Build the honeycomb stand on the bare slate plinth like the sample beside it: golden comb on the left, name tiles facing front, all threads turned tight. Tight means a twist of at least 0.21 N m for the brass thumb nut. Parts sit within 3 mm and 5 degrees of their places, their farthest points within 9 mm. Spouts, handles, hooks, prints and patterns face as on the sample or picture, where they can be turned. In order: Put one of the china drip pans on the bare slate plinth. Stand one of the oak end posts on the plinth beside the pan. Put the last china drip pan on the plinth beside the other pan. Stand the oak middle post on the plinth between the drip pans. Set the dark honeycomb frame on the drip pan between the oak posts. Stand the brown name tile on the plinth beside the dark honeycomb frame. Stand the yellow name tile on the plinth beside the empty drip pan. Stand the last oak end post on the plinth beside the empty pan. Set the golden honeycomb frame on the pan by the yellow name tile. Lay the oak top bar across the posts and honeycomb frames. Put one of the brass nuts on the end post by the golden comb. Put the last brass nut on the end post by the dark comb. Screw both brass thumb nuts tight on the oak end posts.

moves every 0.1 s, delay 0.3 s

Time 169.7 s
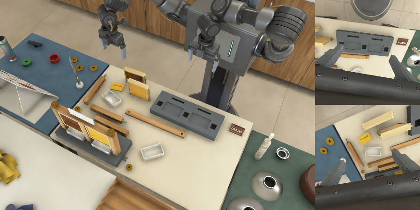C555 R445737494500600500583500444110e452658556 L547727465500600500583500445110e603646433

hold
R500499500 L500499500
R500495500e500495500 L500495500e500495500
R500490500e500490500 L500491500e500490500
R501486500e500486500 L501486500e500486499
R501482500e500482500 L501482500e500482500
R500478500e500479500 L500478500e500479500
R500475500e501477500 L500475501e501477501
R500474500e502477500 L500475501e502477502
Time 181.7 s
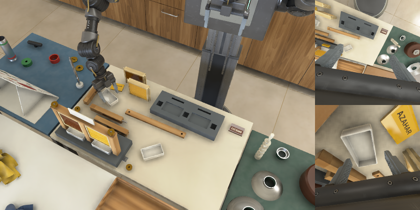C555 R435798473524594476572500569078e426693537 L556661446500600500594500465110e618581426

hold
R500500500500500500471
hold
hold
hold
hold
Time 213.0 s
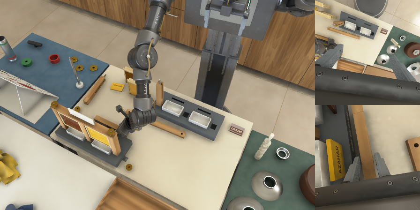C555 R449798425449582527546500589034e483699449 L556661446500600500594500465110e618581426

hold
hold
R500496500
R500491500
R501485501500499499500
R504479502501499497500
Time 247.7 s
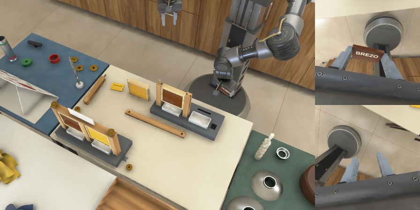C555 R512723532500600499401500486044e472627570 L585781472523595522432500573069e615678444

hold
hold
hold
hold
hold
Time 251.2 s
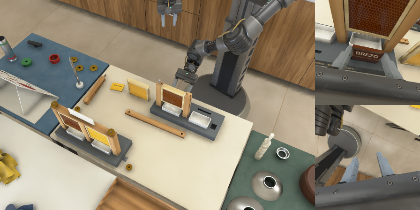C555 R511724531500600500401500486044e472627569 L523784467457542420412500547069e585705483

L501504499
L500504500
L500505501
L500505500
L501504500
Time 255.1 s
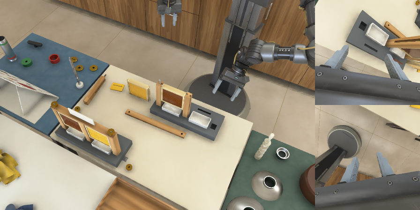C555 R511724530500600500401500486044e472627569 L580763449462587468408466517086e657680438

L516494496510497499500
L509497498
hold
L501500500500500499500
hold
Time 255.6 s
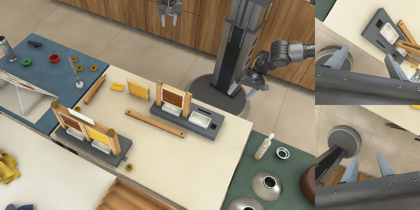C555 R511724531500600500401500486044e472627569 L592759446464592487407464503086e673673438

hold
hold
B500500507
B500500521
B500500538
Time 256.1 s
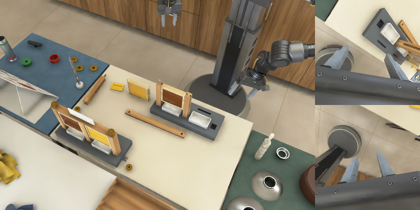C555 R511724531500600500401500486044e472627569 L592759446465593487406465503086e673673438

R502499498 B500500552
L503501499 B500500563
B500500570
R501500500 L502500500 B500500570
R500500501 B500500568
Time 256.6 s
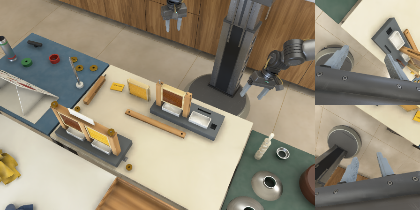C555 R520724516500600500404500471044e476627548 L613759445467593482407465489086e694673449

B500500562
B500500553
B500500539
L498500500 B500500524
R498500501
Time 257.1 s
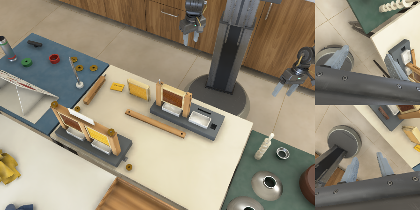C555 R540724496500600500414500449044e489627517 L647759449472593474413465467086e724673472

L497499500500500500500
R497501501
hold
hold
hold
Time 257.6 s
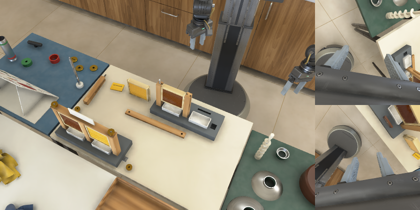C555 R543724493500600500416500446044e491627512 L652759450473593473414464463086e729673477

R494502501499501501540
R486506503497503501540
R476510506495505501540
R467514508492507502534
R459517509490509502500
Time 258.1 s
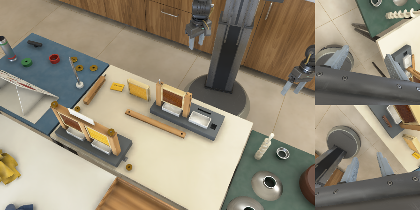C555 R541725493499600498415498447056e489628513 L652759450473593473414464463086e728673477

R453519510489510502500
R450520510488510502500e461521540
R449521511488511502500e462524545
R449522511487511501500e462527554
R449521511487511501500
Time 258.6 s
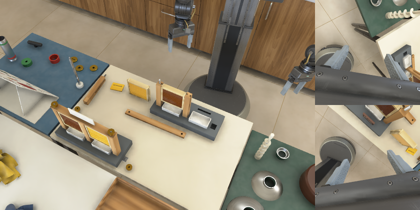C555 R518734497494598480408487463090e471637528 L652759450473593473414464463086e729673477

R449520511487510500500
R449521511487510500500
R449521511486510499500
R449520510486510499500
R449520509486510498500
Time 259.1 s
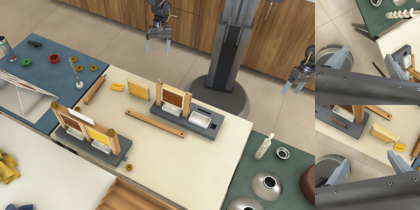C555 R491746503488591460403481486090e453653562 L652759450473593473414464463086e729673477

R450521507486509498500
R453524503487509497500
R457528498488508496500
R461533493489508495500
R465538489490507494500e501521482
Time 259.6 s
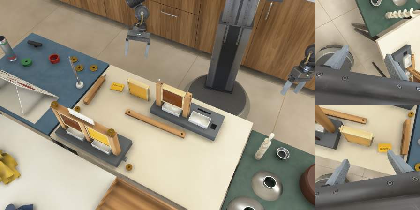C555 R464758507482580443402484508090e451662592 L652758450473592473414464463086e729673477

R471539488491506494500e503527477
R478537488493505494500
R486532490495504495500
R492526491497502497500
R496518494498501498500
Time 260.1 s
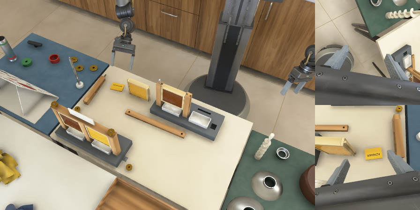C555 R446777503482572434403496523090e452673584 L652758450473593473414464463086e728672477

R499512497
R501506499
hold
hold
hold
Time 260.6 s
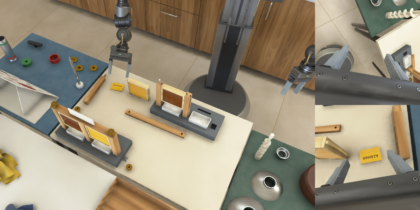C555 R443786501482571432403500525090e454681578 L652759450473593473414464463086e728673477

hold
R500500499
R500500499
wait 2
R500504498
R499510497
R498517495
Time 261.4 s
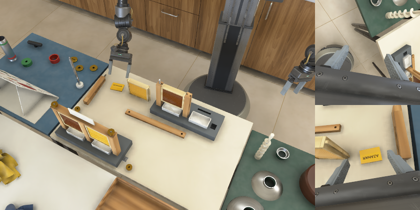C555 R443786501482571432403500525090e454681578 L652759450473593473414464463086e728673477

R497521494500501500500
R497524493
R496523493
R497518494
R498512496
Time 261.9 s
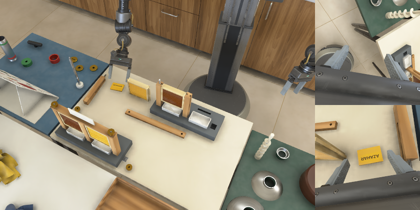C555 R442795498482571432403500526090e458689572 L652759450473593473414464463086e728673477

R499506499
hold
hold
R500500501500500501473
hold
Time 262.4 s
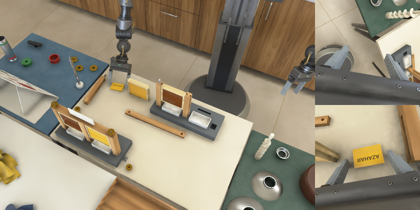C555 R441801496482571432403500526090e461694569 L652759450473593473414464463086e728673477

hold
hold
hold
hold
hold
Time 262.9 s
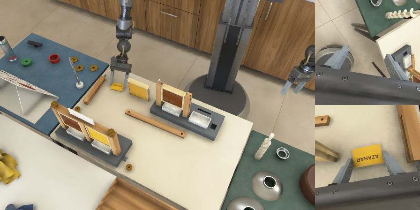C555 R441801496481571432403500526069e461694569 L652759450473593473414464463086e728673477

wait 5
R499495500
R500488500e494487501
R500479500
R500471500
R500463500
R501458500500501499500
R503460501499502497500
R506464502498504494500
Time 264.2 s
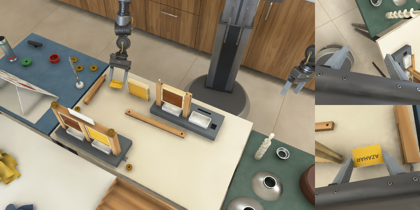C555 R441791496481571432403499526069e456684573 L652759450473593473414465463086e728673477

R510471502497508490500
R514476503496511486500
R519482504495514482500
R523487505494516479500
R525490506494518477500
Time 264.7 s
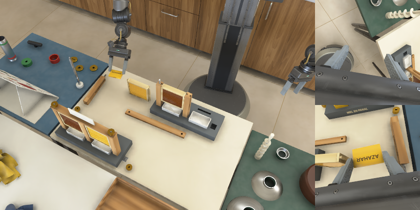C555 R444772497483571431407511535069e452672584 L652759450473593473414464463086e728673477

R524490506495518476500
R524490506495518476500
R525490506495518476500
R525490506496518476500
R524489506497518477500
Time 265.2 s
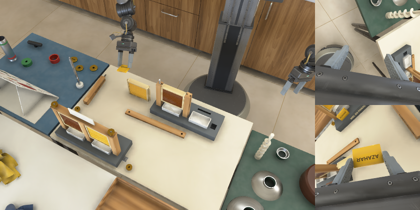C555 R456766500489570429434548557069e452669591 L652759450473593473414464463086e728673477

R525490506497518476500
R525490506497518476500
R526491502497518476500
R528493498498518477500
R532496491499519478500e499505483
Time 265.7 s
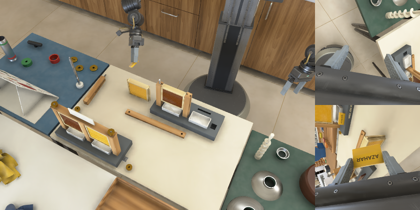C555 R469760504496569428483571568069e452667595 L652759450473593473414464463086e728673477

R536499484499521480500e499511473
R541501475500522481500
R544505471500523482500
R546506467500524483500
R546506466500524484500
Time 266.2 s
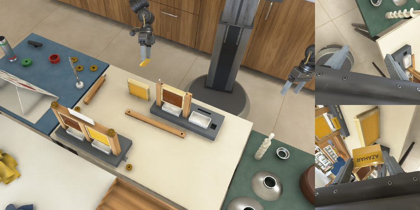C555 R486758500497568427537569563069e452672585 L652759450473593473414465463086e728673477

R546505466499523484500
R546505467498524484500e525525440
R545506468498524484500e530526444
R544505468497523485500e537538456
R543505469496522486500e546557474
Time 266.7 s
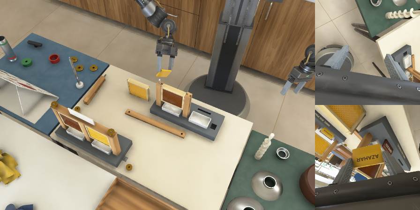C555 R511761482487570430578550537069e461688555 L652759450473593473414465463086e728673477

R542505469496523486500e555569485
R542505470495524485500
R545505468494525485500
R544507468494523487500
R539510470494520489500
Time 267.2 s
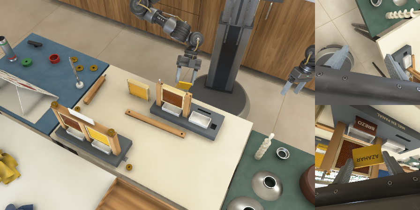C555 R535764465478571434596527496069e488716540 L652759450473593473414464463086e729673477

R532517476494516490500
R522524483495512493500
R512528489497508495500
R505528494
R501524498499501499500
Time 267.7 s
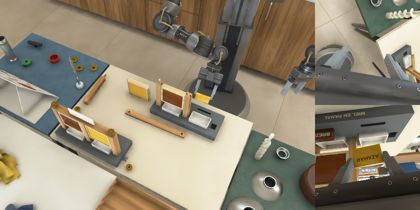C555 R556772451468571437591504458069e510719525 L652759450473593473414464463086e728673477

R500517500
R499510501
hold
R500500500
hold
